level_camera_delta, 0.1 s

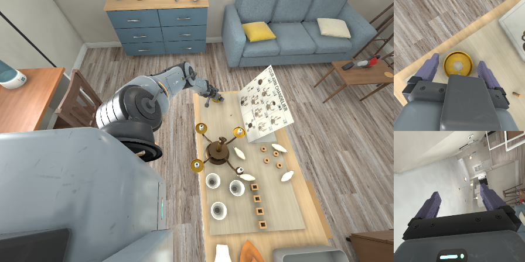R 452 241 -419, 98 -18 3, 16 95 26, 94. L 154 884 736, 40 79 46, 76 -1 -65, 94. Base. Head 85 63. Camera 1723, 0 89 45, 100 0 0

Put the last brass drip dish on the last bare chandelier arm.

R500500500 L500509500500500500500 B500500500 E500500
